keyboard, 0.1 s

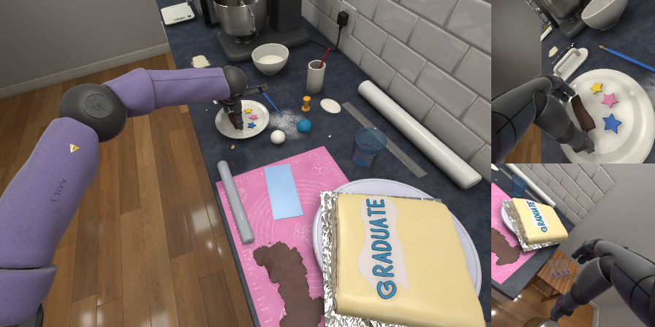R 41 340 -113, 0 100 0, 95 0 32, 83, tips 17 -11 104, 26 92 107, 7 92 107. L -92 533 573, 2 100 -6, 42 -6 -91, 79, tips 16 7 105, 26 -87 106, 7 -87 106. Camera 566, -9 80 59, 99 11 0

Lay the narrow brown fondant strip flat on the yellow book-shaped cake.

L> d1 r1 s2 k1 l1
